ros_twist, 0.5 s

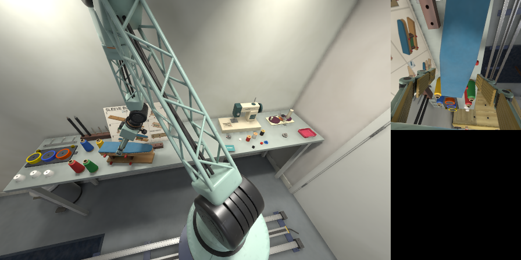R 750 -2 153, 46 33 -83, -59 81 0, 116. Base. Camera 30 145 850, 44 -56 -70, -79 -61 0

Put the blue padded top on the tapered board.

twist: {linear: {x: -0.144, y: 0.108, z: 0.112}, angular: {x: 0.00, y: 0.00, z: 0.00}}
gripper: {position: 0.116}
cmd_vel: {linear: {x: 0.000, y: 0.000}, angular: {z: 0.000}}
